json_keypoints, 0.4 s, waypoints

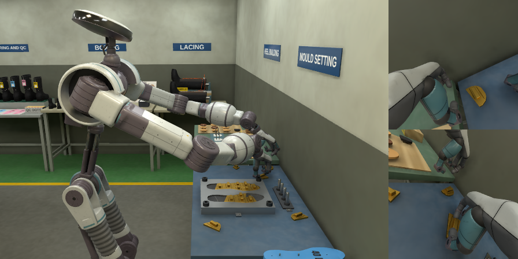R 782 240 827, 1 0 -100, 80 60 0, 16, tips 25 32 133, 27 83 135, 9 54 83. L 843 433 876, 0 0 -100, -99 -15 0, 26, tips 24 -26 133, 25 -91 135, 8 -54 93. Base. Camera 439 -1426 1547, -2 97 -26, 100 1 -1
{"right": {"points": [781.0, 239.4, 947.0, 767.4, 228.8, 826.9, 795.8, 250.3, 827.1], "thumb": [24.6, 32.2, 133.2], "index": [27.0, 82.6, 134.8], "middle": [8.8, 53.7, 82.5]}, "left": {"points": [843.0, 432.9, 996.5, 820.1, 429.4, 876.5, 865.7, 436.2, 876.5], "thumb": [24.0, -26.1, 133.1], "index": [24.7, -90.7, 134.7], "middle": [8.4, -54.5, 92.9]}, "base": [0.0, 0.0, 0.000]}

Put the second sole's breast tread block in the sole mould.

{"right": {"points": [757.6, 209.5, 985.1, 749.1, 201.1, 865.3, 764.4, 215.3, 865.0], "thumb": [26.4, 48.5, 126.9], "index": [29.1, 66.4, 128.3], "middle": [8.8, 54.7, 79.1]}, "left": {"points": [844.2, 389.1, 973.7, 821.3, 385.3, 853.7, 867.1, 392.0, 853.7], "thumb": [24.1, -25.2, 132.9], "index": [24.6, -90.9, 134.7], "middle": [8.5, -55.0, 91.9]}, "base": [-0.1, 0.1, 0.000]}
